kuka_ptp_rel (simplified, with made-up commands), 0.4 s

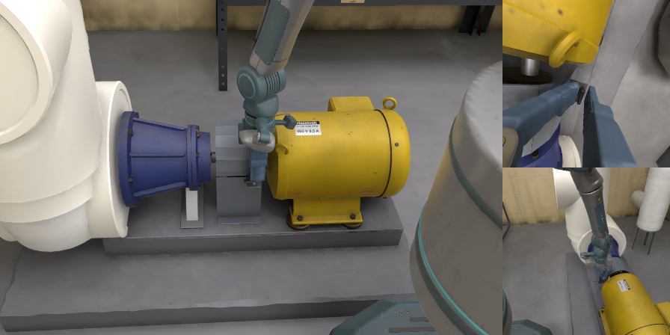R joints -37 93 67 0 20 -54, 485 338 322, -1 0 -100, -100 -1 1, 14. Torso joints 48. Camera -378 422 1095, 75 -6 -66, -5 -100 3

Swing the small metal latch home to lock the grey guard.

PTP_REL {A1 0.14, A2 1.44, A3 -2.34, A4 -0.51, A5 1.02, A6 0.32}
GRIP(9.0)
